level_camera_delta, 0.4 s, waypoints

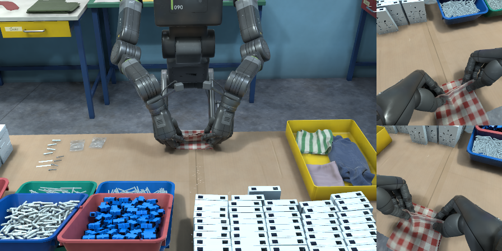R -34 778 1144, 45 79 42, 3 46 -89, 0, tips 15 37 125, 21 52 126, 3 52 126, -12 47 122, -28 49 109. L 52 775 1150, -48 79 39, -3 -46 89, 0, tips 15 -37 125, 22 -50 125, 4 -50 126, -13 -47 122, -27 -49 109. Base. Camera 808, -1 53 85, 100 1 0

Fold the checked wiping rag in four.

R500498498499500500500t500501499i500506501m501505499r500510500l500507500 L500498498499500500500t500498498i499492501m500494499r500488501l499492500 B500500500
